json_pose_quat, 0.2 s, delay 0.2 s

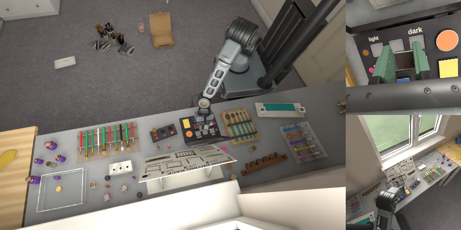R 347 372 860, -2 46 -89, 100 4 -1, 29. Base. Camera 578 717 1804, -6 -43 -90, -99 14 1
{"arm": {"position": [0.347, 0.372, 0.860], "rotation": [0.171, -0.675, -0.699, -0.161], "gripper": 0.029}, "base": [0.000, 0.000, 0.000]}

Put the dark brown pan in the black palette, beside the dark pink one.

{"arm": {"position": [0.370, 0.371, 0.845], "rotation": [0.172, -0.665, -0.708, -0.165], "gripper": 0.026}}
